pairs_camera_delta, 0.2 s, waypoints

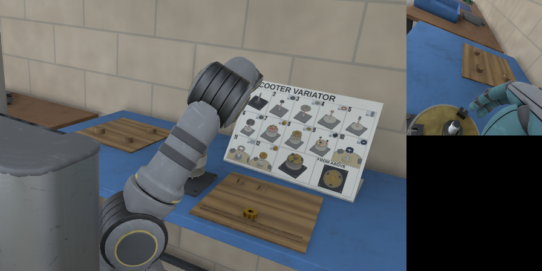R -21 -4 963, -33 93 14, -56 -31 76, 63, tips 12 1 105, 20 76 106, 5 77 105. Base. Camera 456, 9 -94 -32

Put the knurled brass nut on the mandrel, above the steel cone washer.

position x=+40 y=+18 z=-40 rotation rx=+3.0 ry=-5.3 rz=-5.3 grip=-16 thumb thumb_x=+0 thumb_y=+8 thumb_z=+0 index index_x=+0 index_y=-7 index_z=+0 middle middle_x=+0 middle_y=-7 middle_z=+0 | base forward=+0 left=+0 turn_left=+0.0
